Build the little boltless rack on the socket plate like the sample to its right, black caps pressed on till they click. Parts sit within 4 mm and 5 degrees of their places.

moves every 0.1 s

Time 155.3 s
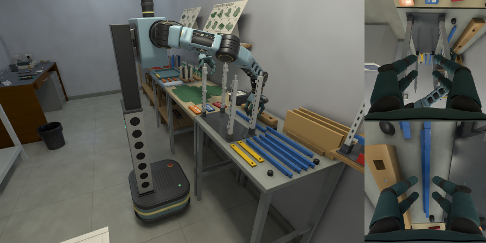C528 R602626502500600500405500468027t519478631i519521631m481522631r481478631e548529467 L542575551522577440594500535032t519524631i519476631m481476631r481523631e484519644

hold
R498505499
R497512499
R497519499
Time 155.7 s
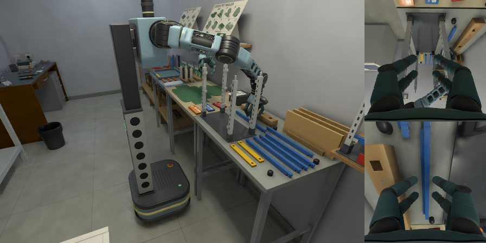C528 R602628502500600500405500468027t519478631i519521631m481522631r481478631e548530467 L542575551522577440594500535032t519524631i519476631m481476631r481523631e484519644

R498521499 L499499501
R498520499
R498517500
R499514500
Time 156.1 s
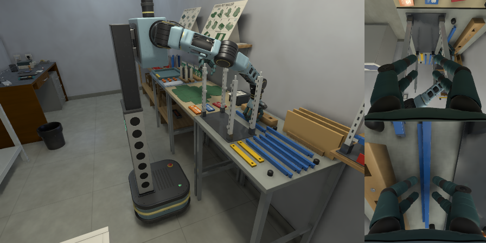C528 R602635502500600500405500468027t519478631i519521631m481522631r481478631e547535471 L542575551522577440594500535032t519524631i519476631m481476631r481523631e484519644

R498512500
R499508500
hold
hold
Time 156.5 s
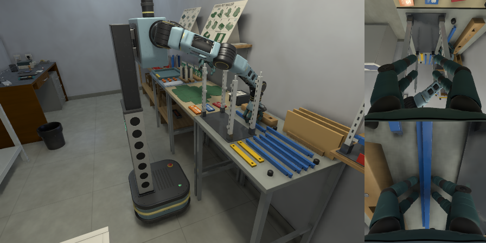C528 R602638502500600500405500468027t519478631i519521631m481522631r481478631e546538473 L542575552522577440594500535032t519524631i519476631m481476631r481523631e484519644

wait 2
Rt500510500i500490500m500494500r500510500
hold
Rt500505500i500494500r500505500
Rt500499500i500501500m500494500
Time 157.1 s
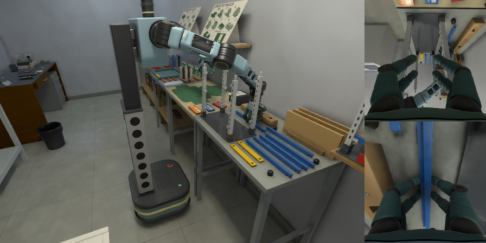C528 R602638502500600500405500468016t519484632i519517632m481518632r481484632e546538473 L542575552522577440594500535032t519524631i519476631m481476631r481523631e484519644

Rt500508497i500488496m500488496r500512496
Rt500523489i500468483m500469483r500532482
Rt500534479i500454465m500456466r500546464
Rt500535476i500452459m500453460r500548458
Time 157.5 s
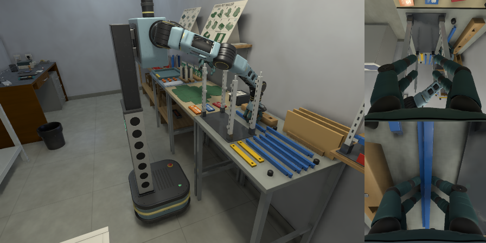C528 R602638502500600500405500468013t519486630i519515631m481515631r481486631e546538473 L542575551522577440594500535032t519524631i519476631m481476631r481523631e484519644

R498494500t500534477r500547459
R498484500t500533478r500546460
R497474500500496500500i500452458
R494468501500489500500
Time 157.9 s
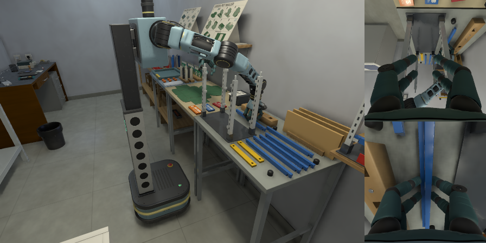C528 R601635502500600500406500467012t519487630i519515631m481515631r481486631e547535470 L542575552522577440594500535032t519524631i519476631m481476631r481523631e484519644

R491469501500481500500e503474483
R487476502500473500500
R485483502500468500500
R484488502500465500500
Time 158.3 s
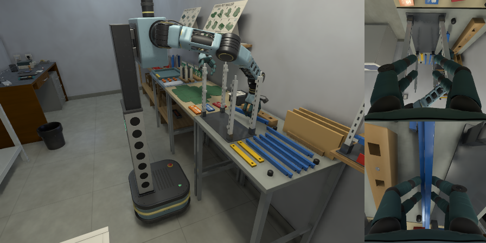C528 R598626503501600500418501443012t519487630i519515631m481515631r481486631e548527464 L542575551522577440594500535032t519524631i519476631m481476631r481523631e484519644

R484489503500464500500
R484489502500464500500
R484489503500464500500
R484490503500464501500
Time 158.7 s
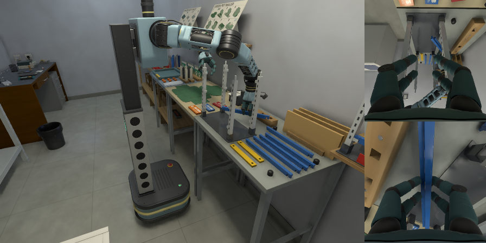C528 R593623504501600500448501414012t519487630i519515631m481515631r481486631e547524460 L542575551522577440594500535032t519524631i519476631m481476631r481523631e484519644

R485490503500464500500
R484490503500464500500
R484490503500464500500
R483489502500464500500
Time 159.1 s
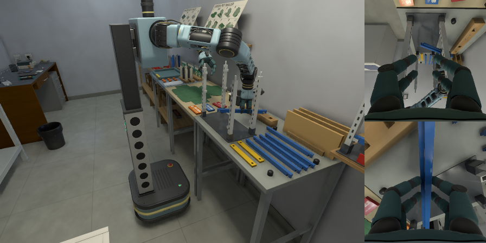C528 R589620504501600500483500402012t519487630i519515631m481515631r481486631e546522456 L542575551522577440594500535032t519524631i519476631m481476631r481523631e484519644

R482489502500464500500e499491494
R480489501500464500500
R479489501500464500500
R478489501500465500500
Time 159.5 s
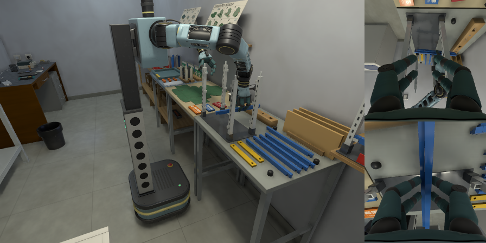C528 R583616505501600501530500405012t519487630i519515631m481515631r481486631e545518453 L542575551522577440594500535032t519524631i519476631m481476631r481523631e484519644

R478490500499465501500
R478490500499464501500
R478490500500464501500
R478490500500464500500t500532479m500453459
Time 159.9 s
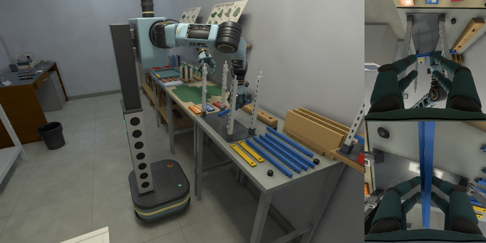C528 R576613505500600500566500425012t519487630i519515631m481515631r481486631e544516449 L542575551522577440594500535032t519524631i519476631m481476631r481523631e484519644

R478490500500464500500e494499489
R478490500500464500500e494500489
R477490500500464500500
R477490500500464500500
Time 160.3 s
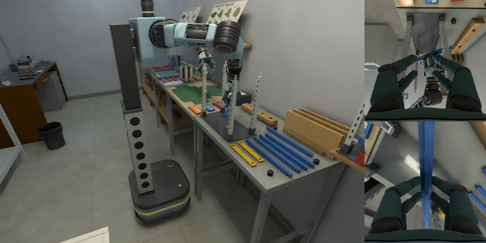C528 R568610505500600500591500458012t519487630i519515631m481515631r481486631e541516445 L542575551522577440594500535032t519524631i519476631m481476631r481523631e484519644

R478490500500464500500
R479491500500464500500
R484492501500464500500
R492494502499465500500
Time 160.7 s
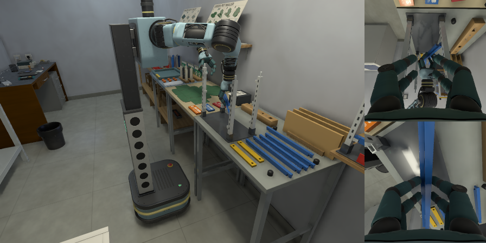C528 R562607505501600501600499499012t519487630i519515631m481515631r481486631e539515442 L542575551522577440594500535032t519524631i519476631m481476631r481523631e484519644

R503503504499468500500
R516517508500473500500 L499500500
R521526509500482500500
R521527509500490500500
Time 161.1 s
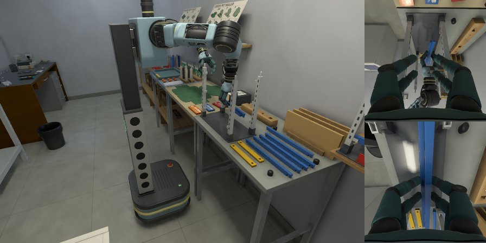C528 R565611507500600500595500531012t519487630i519515631m481515631r481486631e542516446 L542575551522577440594500535032t519524631i519476631m481476631r481523631e484519644

R515521506
R508512504
hold
hold
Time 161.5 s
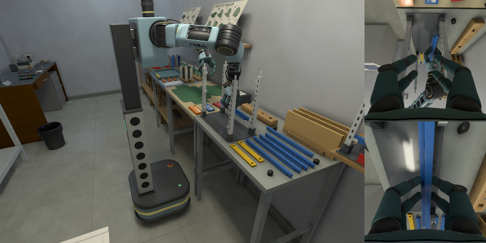C528 R570617509500600500594500535012t519487630i519515631m481515631r481486631e544519450 L542575551522577440594500535032t519524631i519476631m481476631r481523631e484519644

hold
hold
R501499502499498499500
R504500504499495499500e505499511
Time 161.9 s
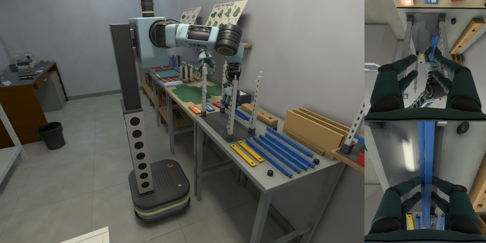C528 R570617509500600500593500536012t519487630i519515631m481515631r481486631e544519451 L542575551522577440594500535032t519524631i519476631m481476631r481523631e484519644

R506500503499494499500t500532480i500452457m500453458
R508500500
R509500499499499500500
R509500501500502500500
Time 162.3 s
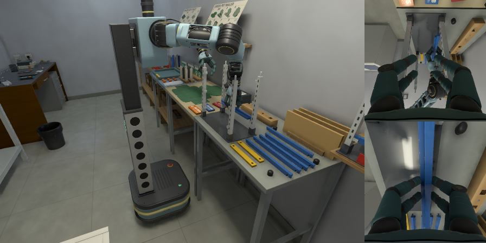C528 R573617509501600499592500539012t519487630i519515631m481515631r481486631e545519453 L542575551522577440594500535032t519524631i519476631m481476631r481523631e484519644

R507501503500504500500
R505502504500504500500
R503504503500503500500
R500506502
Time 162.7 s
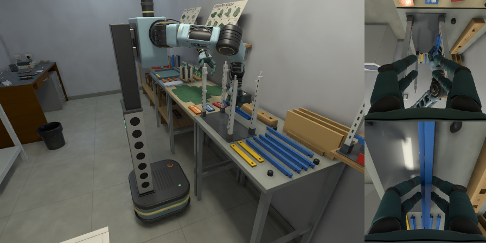C528 R575618510500600499593500536012t519487630i519515631m481515631r481486631e546520455 L542575551522577440594500535032t519524631i519476631m481476631r481523631e484519644

R499509501
R499509500
R499507500
hold
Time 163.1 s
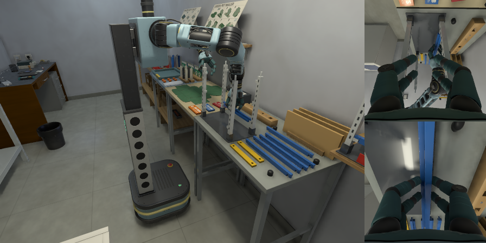C528 R575621510500600499593500535012t519487630i519515631m481515631r481486631e546521456 L542575551522577440594500535032t519524631i519476631m481476631r481523631e484519644

hold
hold
Rt500517492i500470483m500471483r500528484
Rt500499500i500499500m500501500r500501500
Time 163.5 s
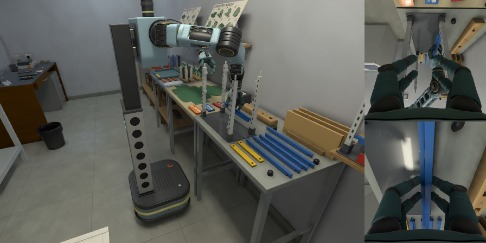C528 R575622510500600499593500535013t519486630i519516631m481515631r481486631e546521456 L542575551522577440594500535032t519524631i519476631m481476631r481523631e484519644

Rt500498500i500502500m500502500r500498500
Rt500496500i500504500m500504500r500496500
Rt500495500i500505500m500505500r500494500
Rt500494501i500505500m500505500r500494500
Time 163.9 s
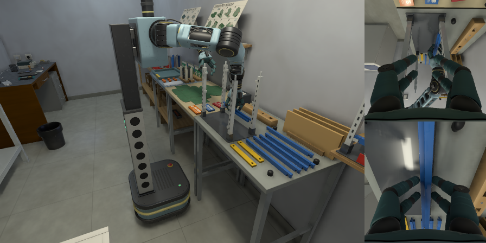C528 R575622510500600499593500536023t519481630i519520631m481520631r481481631e546521456 L542575551522577440594500535032t519524631i519476631m481476631r481523631e484519644

Rt500496501i500503500m500503500r500496500
hold
R498494500
R497484499
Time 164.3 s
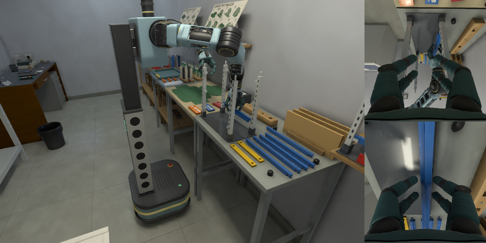C528 R575621511500600499593500536028t519478631i519522631m481522631r481478631e546521456 L542575551522577440594500535032t519524631i519476631m481476631r481523631e484519644

R500472495500504500500
R507460488500512500500
R516453481500521500500
R525450475500528500500
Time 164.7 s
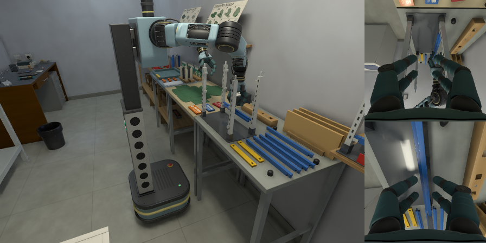C528 R578608506501600500598499521028t519478631i519522631m481522631r481478631e544516450 L542575551522577440594500535032t519524631i519476631m481476631r481523631e484519644

R530449472500533500500
R532449471500535500500e491482485
R532450471499536500500
R531451471499536500500
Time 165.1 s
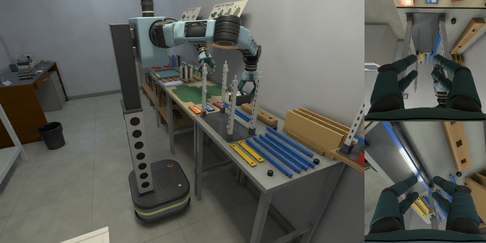C528 R589591496500600499598500481028t519478631i519522631m481522631r481478631e541510444 L542575551522577440594500535032t519524631i519476631m481476631r481523631e484519644

R531451471499536500500
R531451471500536500500
R531451471500536500500
R531452471500536500500
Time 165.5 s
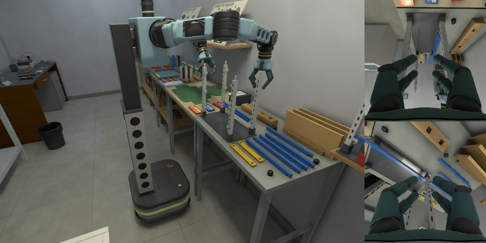C528 R600575487500600500582500442028t519478631i519522631m481522631r481478631e539506442 L542575551522577440594500535032t519524631i519476631m481476631r481523631e484519644

R529456471499536500500
R525463470499536499500
R519475469499536499500
R514487468499536499500e500495502
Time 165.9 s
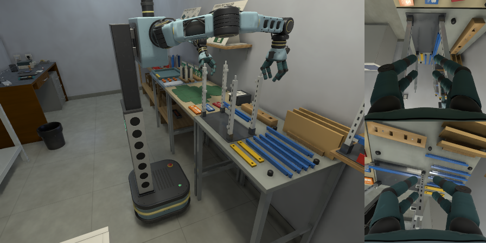C528 R608564476500600500551500414028t519478631i519522631m481522631r481478631e539504443 L542575551522577440594500535032t519524631i519476631m481476631r481523631e484519644

R507502466499536500500
R500515466500536500500
R493528465500536499500
R487539464500536499500
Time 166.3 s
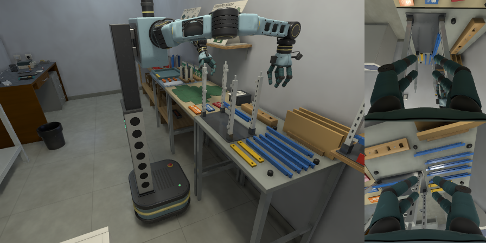C528 R609570464500600500511500401028t519478631i519522631m481522631r481478631e537505440 L542575551522577440594500535032t519524631i519476631m481476631r481523631e484519644

R483546465500535499500
R481551465500536500500
R481552465500536500500
R481553465500536500500
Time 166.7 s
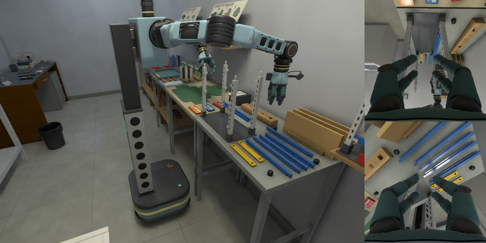C528 R603587453500600500470500405028t519478631i519522631m481522631r481478631e533510433 L542575551522577440594500535032t519524631i519476631m481476631r481523631e484519644

R480553464500536500500
R480553464500536500500
R480552464500536500500
R480552464499536499500
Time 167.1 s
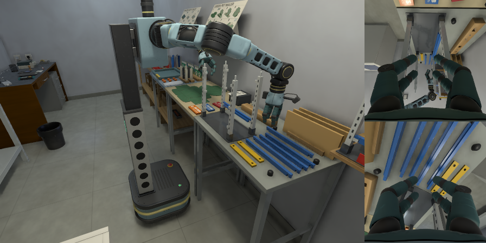C528 R597605440499600501433500425028t519478631i519522631m481522631r481478631e529516430 L542575551522577440594500535032t519524631i519476631m481476631r481523631e484519644

R481551465499535499500
R482550466500534499500
R484544470500530499500
R487535476500524499500
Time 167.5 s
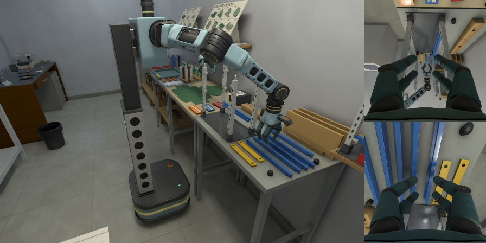C528 R592622429500600501410500455028t519478631i519522631m481522631r481478631e529521430 L542575551522577440594500535032t519524631i519476631m481476631r481523631e484519644

R490522484499516500500
R494511492
hold
R498500500500501499500
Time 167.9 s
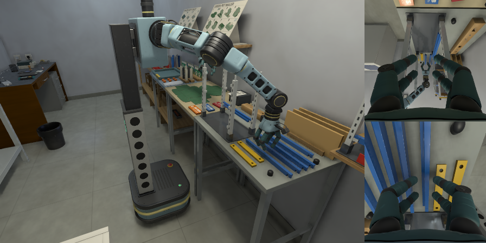C528 R590626426500600500406500465028t519478631i519522631m481522631r481478631e529524431 L542575551522577440594500535032t519524631i519476631m481476631r481523631e484519644

hold
hold
R499499501500500500500
hold
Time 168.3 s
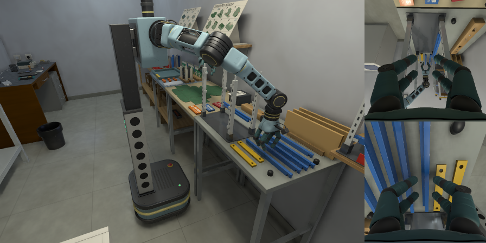C528 R590626426500600500406500465028t519478631i519522631m481522631r481478631e529524431 L542575551522577440594500535032t519524631i519476631m481476631r481523631e484519644

hold
R499505502
R499512503
R500518503
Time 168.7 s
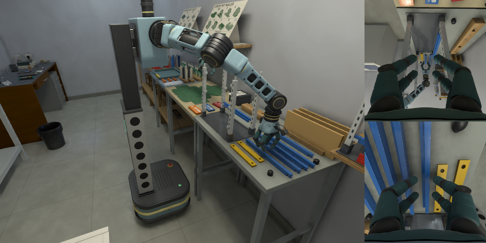C528 R590629427500600500406500465028t519478631i519522631m481522631r481478631e530525432 L542575551522577440594500535032t519524631i519476631m481476631r481523631e484519644

R500520503
R499519502
R499517502
R499514501
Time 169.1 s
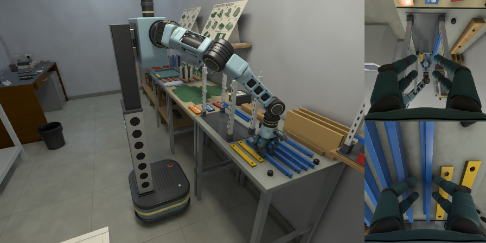C528 R591636427500600500406500465028t519478631i519522631m481522631r481478631e532530436 L542575551522577440594500535032t519524631i519476631m481476631r481523631e484519644

R498512500
R498508500
hold
R499500501
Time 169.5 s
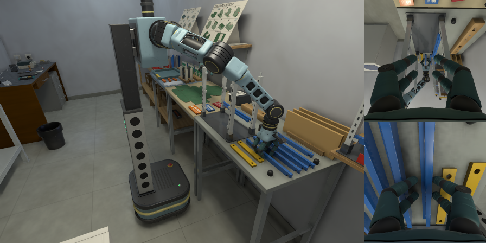C528 R590638427500600500406500465028t519478631i519522631m481522631r481478631e533533438 L542575551522577440594500535032t519524631i519476631m481476631r481523631e484519644

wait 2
Rt500510500i500489500m500489500r500510500
Rt500514495i500479492m500479492r500521492
Rt500527486i500460477m500460477r500539477
Rt500534477i500453460m500453460r500547461
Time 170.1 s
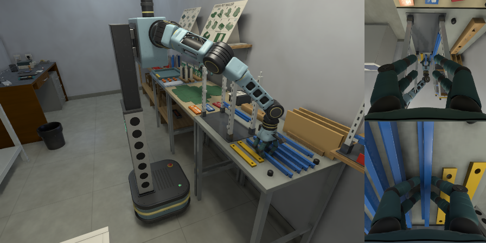C528 R590638427500600500406500465014t519485630i519515630m481515630r481485630e533533438 L542575551522577440594500535032t519524631i519476631m481476631r481523631e484519644

R499493500t500533479i500454462m500454462
R499483500t500532480r500545463
R498470502
R497458506
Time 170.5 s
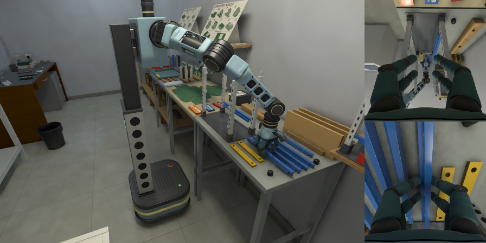C528 R591634427500600500406500465012t519486629i519515630m481515630r481486630e532529435 L542575551522577440594500535032t519524631i519476631m481476631r481523631e484519644

R497447513
R497439520
R496434525
R496433528
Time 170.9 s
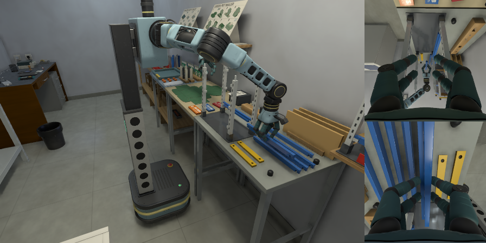C528 R590618432501600500406501465012t519486629i519515630m481515630r481486630e525519426 L542575551522577440594500535032t519524631i519476631m481476631r481523631e484519644

R496432529
R496432529
R496432529
R496432529
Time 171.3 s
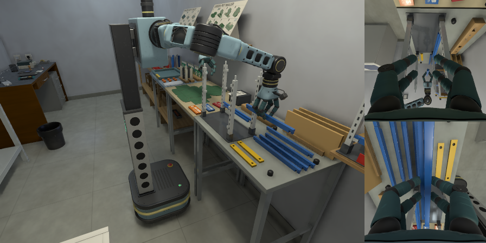C528 R589594442501600500406501465012t519486629i519515630m481515630r481486630e518515421 L542575551522577440594500535032t519524631i519476631m481476631r481523631e484519644

R496432529
R496432529
R496433529
R496433530
